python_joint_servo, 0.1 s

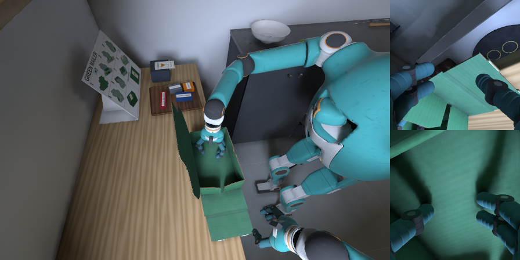R joints 88 35 -61 79 77 -84 -102, 553 -33 821, 2 15 -99, -95 32 3, 47, tips 0 -32 145, 12 32 146, -12 32 147. L joints 45 82 -28 116 94 -67 -96, 447 268 860, 15 -40 -90, 73 66 -18, 46, tips 0 32 146, 12 -31 147, -12 -31 147. Torso joints 429. Base. Camera 671 352 1508, -8 -60 -80, -99 14 0
right.servo_j([1.541, 0.618, -1.068, 1.374, 1.348, -1.472, -1.781])
right.gripper.move(0.047)
right.move_thumb(0.000, -0.032, 0.145)
right.move_index(0.012, 0.032, 0.146)
right.move_middle(-0.012, 0.032, 0.147)
left.servo_j([0.790, 1.435, -0.486, 2.022, 1.646, -1.165, -1.672])
left.gripper.move(0.046)
left.move_thumb(0.000, 0.032, 0.146)
left.move_index(0.012, -0.031, 0.147)
left.move_middle(-0.012, -0.031, 0.147)
torso.move(0.429)
base.move(0.000, 0.000, 0.000)

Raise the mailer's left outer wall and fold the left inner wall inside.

right.servo_j([1.525, 0.608, -1.077, 1.350, 1.344, -1.454, -1.799])
right.gripper.move(0.056)
right.move_thumb(0.000, -0.039, 0.147)
right.move_index(0.012, 0.036, 0.148)
left.servo_j([0.651, 1.409, -0.475, 1.952, 1.653, -1.041, -1.928])
torso.move(0.428)
